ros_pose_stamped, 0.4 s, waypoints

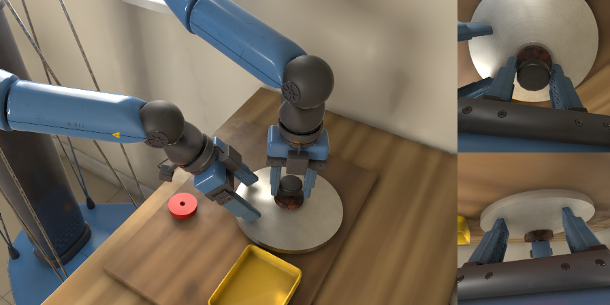R 520 27 43, 57 31 -76, -48 88 0, 76. L 584 62 68, 0 0 -100, 92 39 0, 47. Base. Camera 726 -430 627, -35 64 -69, 88 48 0
right_pose: {position: {x: 0.5203, y: 0.0272, z: 0.0426}, orientation: {x: -0.234, y: 0.909, z: 0.085, w: 0.335}}
right_gripper: {position: 0.0760}
left_pose: {position: {x: 0.5837, y: 0.0619, z: 0.0678}, orientation: {x: 0.553, y: 0.833, z: 0.000, w: 0.000}}
left_gripper: {position: 0.0469}
base: {forward: 0.0000, left: 0.0000, turn_left: 0.000}

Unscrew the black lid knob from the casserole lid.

right_pose: {position: {x: 0.5202, y: 0.0270, z: 0.0355}, orientation: {x: -0.234, y: 0.911, z: 0.084, w: 0.330}}
left_pose: {position: {x: 0.5846, y: 0.0623, z: 0.0674}, orientation: {x: 0.859, y: 0.513, z: 0.000, w: 0.000}}
base: {forward: 0.0002, left: 0.0001, turn_left: 0.000}
